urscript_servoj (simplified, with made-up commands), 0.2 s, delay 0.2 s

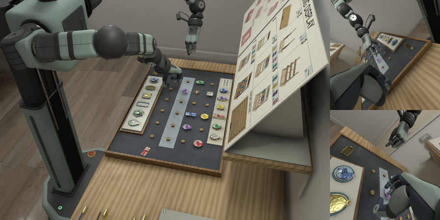R joints 104 6 60 101 31 16 -50, 449 101 58, -1 1 -100, 60 80 1, 16, tips 14 19 91, 14 60 92, 6 36 62, -8 34 55. L joints 124 51 23 87 21 -51 -128, 476 315 84, 0 0 -100, -2 100 0, 0, tips 18 -37 68, 15 -40 104, 5 -37 63, -8 -34 56. Torso joints 763. Base. Camera 705 -895 805, -21 73 -65, 97 26 -3
right: servoj([1.8195, 0.0961, 1.0480, 1.7706, 0.5374, 0.2786, -0.8806])
right: rq_move(204)
right: set_thumb([0.014, 0.019, 0.091])
right: set_index([0.014, 0.060, 0.092])
right: set_middle([0.006, 0.036, 0.062])
right: set_ring([-0.008, 0.034, 0.055])
left: servoj([2.1693, 0.8817, 0.4052, 1.5182, 0.3589, -0.8815, -2.2270])
left: rq_move(255)
left: set_thumb([0.018, -0.037, 0.068])
left: set_index([0.015, -0.040, 0.104])
left: set_middle([0.005, -0.037, 0.063])
left: set_ring([-0.008, -0.034, 0.056])
set_torso([0.763])
set_base([0.000, 0.000, 0.0000])

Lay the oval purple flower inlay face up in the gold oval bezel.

right: servoj([1.7868, -0.0530, 1.0822, 1.5532, 0.7580, 0.3502, -0.5135])
left: servoj([2.1707, 0.8817, 0.4056, 1.5209, 0.3597, -0.8796, -2.2260])
left: set_thumb([0.018, -0.038, 0.068])
left: set_middle([0.005, -0.036, 0.063])
set_base([0.000, 0.000, -0.0001])
